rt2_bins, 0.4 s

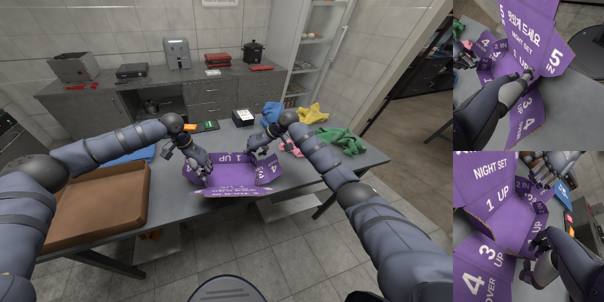R 610 -172 914, 17 -8 -98, 5 100 -7, 10, tips 18 29 106, 18 65 108, 6 43 75, -10 40 66, -21 39 59. L 522 105 929, 5 32 -95, 13 94 33, 0, tips 64 -96 79, 23 -81 105, 5 -84 111, -13 -78 106, -31 -69 91. Base. Camera 132 -6 1418, 71 -5 -70, -7 -100 0

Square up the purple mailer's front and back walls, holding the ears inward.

0 128 129 112 128 128 128 228 128 128 128 128 128 128 128 128 128 128 128 128 128 128 128 128 128 124 128 128 128 255 128 128 128 128 128 128 128 128 128 128 128 128 128 128 128 128 128 128
